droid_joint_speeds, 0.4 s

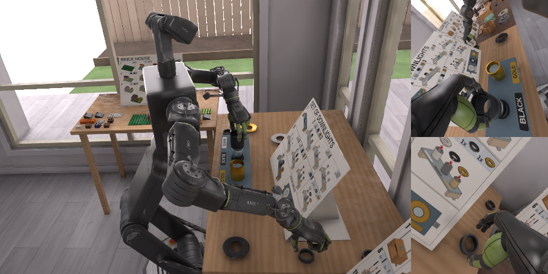R joints 81 103 -114 107 57 -25 36, 343 -528 869, -1 0 -100, 98 -18 -1, 58, tips 15 10 124, 24 83 125, 6 83 125, -10 40 66, -21 39 60. L joints 64 32 -72 139 63 -75 23, 271 -10 997, 1 1 -100, -21 98 1, 51, tips 15 -12 124, 24 -78 126, 6 -77 125, -10 -42 56, -22 -41 51. Torso joints 462. Base. Camera -52 -1200 1752, 13 84 -52, 98 -21 -8

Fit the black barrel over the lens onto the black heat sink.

[0.00, 0.00, 0.00, 0.00, 0.00, 0.00, 0.00, 0.40, 0.000, 0.000, 0.000, 0.000, 0.000, 0.000, 0.000, 0.000, 0.000, 0.000, 0.000, 0.000, 0.000, 0.000, 0.000, -0.04, 0.00, 0.00, -0.02, 0.00, 0.04, -0.01, 0.63, 0.000, 0.000, 0.000, 0.000, 0.000, 0.000, 0.000, 0.000, 0.000, 0.000, 0.000, 0.000, 0.000, 0.000, 0.000, 0.000, 0.000, 0.000, 0.000]
